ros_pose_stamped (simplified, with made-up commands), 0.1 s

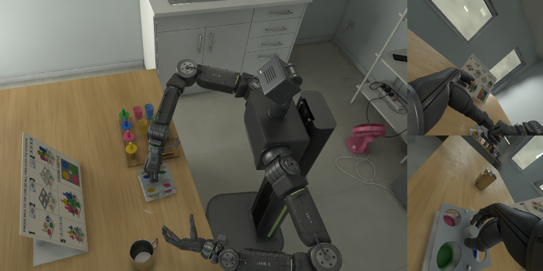R 516 45 77, 0 -1 -100, 31 95 0, 29, tips 13 18 104, 20 60 105, 5 61 105, -8 34 53, -18 33 48. L 450 335 230, 35 -94 0, -94 -35 0, 81, tips 13 10 103, 18 -89 104, 3 -90 105, -11 -90 102, -24 -88 86. Base. Camera 504 796 1260, -14 -62 -77, -99 13 8
right_pose: {position: {x: 0.5162, y: 0.0454, z: 0.0770}, orientation: {x: 0.158, y: 0.987, z: -0.002, w: 0.002}}
right_gripper: {position: 0.0295}
right_thumb: {thumb_x: 0.0130, thumb_y: 0.0184, thumb_z: 0.1043}
right_index: {index_x: 0.0203, index_y: 0.0603, index_z: 0.1047}
right_middle: {middle_x: 0.0050, middle_y: 0.0606, middle_z: 0.1047}
right_ring: {ring_x: -0.0083, ring_y: 0.0341, ring_z: 0.0532}
right_little: {little_x: -0.0180, little_y: 0.0328, little_z: 0.0484}
left_pose: {position: {x: 0.4496, y: 0.3346, z: 0.2300}, orientation: {x: 0.579, y: -0.403, z: 0.582, w: 0.404}}
left_gripper: {position: 0.0806}
left_thumb: {thumb_x: 0.0127, thumb_y: 0.0104, thumb_z: 0.1033}
left_index: {index_x: 0.0177, index_y: -0.0891, index_z: 0.1042}
left_middle: {middle_x: 0.0033, middle_y: -0.0896, middle_z: 0.1052}
left_ring: {ring_x: -0.0105, ring_y: -0.0901, ring_z: 0.1021}
left_little: {little_x: -0.0236, little_y: -0.0879, little_z: 0.0857}
base: {forward: 0.0000, left: 0.0000, turn_left: 0.000}

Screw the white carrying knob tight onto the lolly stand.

right_pose: {position: {x: 0.5168, y: 0.0438, z: 0.0767}, orientation: {x: -0.082, y: 0.997, z: 0.005, w: 0.001}}
right_gripper: {position: 0.0211}
right_thumb: {thumb_x: 0.0130, thumb_y: 0.0233, thumb_z: 0.1043}
right_index: {index_x: 0.0203, index_y: 0.0567, index_z: 0.1053}
right_middle: {middle_x: 0.0049, middle_y: 0.0564, middle_z: 0.1053}
right_ring: {ring_x: -0.0084, ring_y: 0.0342, ring_z: 0.0551}
right_little: {little_x: -0.0177, little_y: 0.0325, little_z: 0.0497}
left_pose: {position: {x: 0.4499, y: 0.3340, z: 0.2299}, orientation: {x: 0.579, y: -0.404, z: 0.581, w: 0.404}}
base: {forward: 0.0000, left: -0.0002, turn_left: 0.000}
